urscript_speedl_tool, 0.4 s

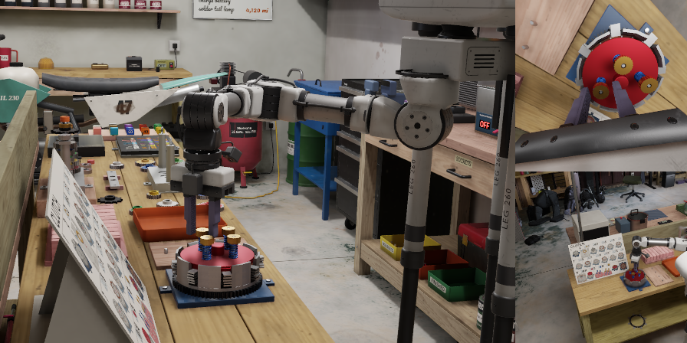R -94 402 1310, 0 100 0, 89 0 -45, 37. Base. Camera 511, 1 22 98, 100 -2 0

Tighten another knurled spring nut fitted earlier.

speedl(in_tool([0.001, 0.000, 0.000, -0.01, 0.00, -1.92]), a=5)
rq_move(170)
set_base([0.000, 0.000, 0.000])
